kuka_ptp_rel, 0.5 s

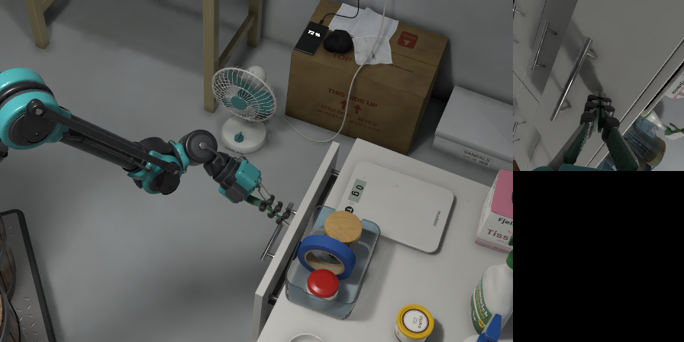R joints -101 55 144 -55 61 145, 231 801 132, 61 61 -51, 14 54 83, 0. Camera 1118 323 1659, -54 24 -80, 35 93 4

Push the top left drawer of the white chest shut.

PTP_REL {A1 3.12, A2 2.23, A3 -3.41, A4 1.05, A5 -2.55, A6 -2.07}
